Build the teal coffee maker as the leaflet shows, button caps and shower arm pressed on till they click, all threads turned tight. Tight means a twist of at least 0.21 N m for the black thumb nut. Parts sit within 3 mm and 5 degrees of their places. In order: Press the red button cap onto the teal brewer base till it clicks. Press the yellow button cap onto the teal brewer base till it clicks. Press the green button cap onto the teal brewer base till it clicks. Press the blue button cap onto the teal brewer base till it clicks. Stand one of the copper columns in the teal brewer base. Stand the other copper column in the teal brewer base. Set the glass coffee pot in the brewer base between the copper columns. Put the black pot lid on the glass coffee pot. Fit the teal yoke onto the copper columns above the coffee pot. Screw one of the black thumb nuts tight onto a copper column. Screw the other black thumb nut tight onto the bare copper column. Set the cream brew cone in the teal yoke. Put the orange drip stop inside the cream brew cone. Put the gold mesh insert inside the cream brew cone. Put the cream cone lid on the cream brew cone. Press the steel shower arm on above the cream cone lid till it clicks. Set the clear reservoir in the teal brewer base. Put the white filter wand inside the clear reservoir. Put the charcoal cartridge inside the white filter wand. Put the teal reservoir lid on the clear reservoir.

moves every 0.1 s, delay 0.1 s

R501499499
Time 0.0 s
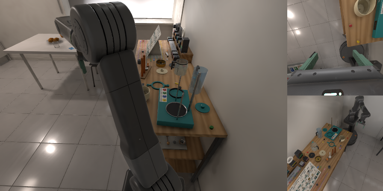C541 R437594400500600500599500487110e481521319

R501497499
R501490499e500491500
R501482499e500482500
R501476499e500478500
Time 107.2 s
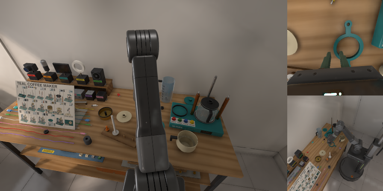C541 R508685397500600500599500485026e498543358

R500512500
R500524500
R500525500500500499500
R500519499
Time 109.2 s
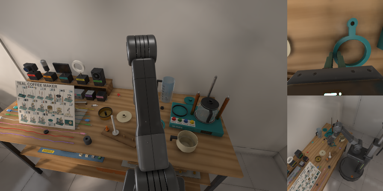C541 R509688396500600500599500487012e498543358

R525457487500489500500
R533460484500485500500
R537464483500483500500
R539466484500482500500
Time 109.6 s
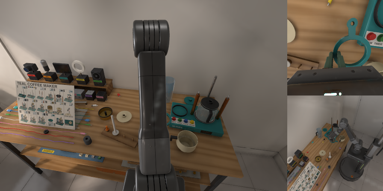C541 R519671392500600500600500503012e505533347

R540467486499482499500
R540468488499481499500
R540468490500481499500
R540467493500482499500
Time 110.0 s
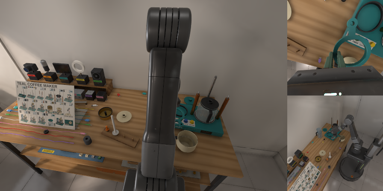C541 R536657386500600500595500531012e515524335

R540467494500482500500
R540468496500481500500
R540468498500481499500
R539468500500481499500
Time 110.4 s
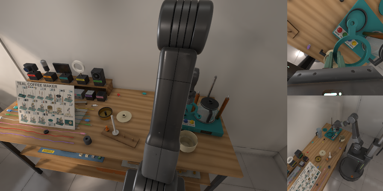C541 R554642384499600500583500556012e521520325

R540468502500481499500
R540473504500482499500
R540481506500482500500
R540490509500481500500
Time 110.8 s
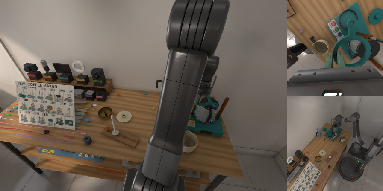C541 R572629386500600500563500578012e527520323

R540496511500481499500
R540499513500482499500
R538499513500483500500
R531500512500485500500
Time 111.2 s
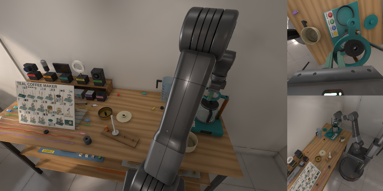C541 R590627391500600499538500592012e536525329

R522499509501489499500
R511498505501495499500
hold
R499499499
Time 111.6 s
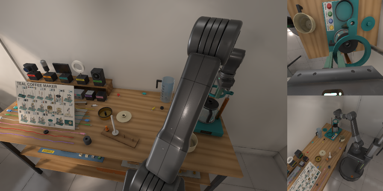C541 R601627395500600500523500597012e542530334

hold
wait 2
R497499499
hold
hold
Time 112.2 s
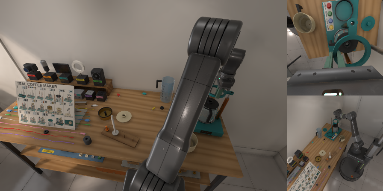C541 R601627395500600500523500597012e542530334

R498499499
hold
hold
R500505504
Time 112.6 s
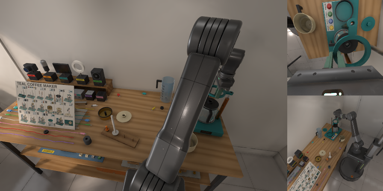C541 R600627395500600500523500597012e542530334

R502511508
R501515506
R500516501501500499500
R499516498
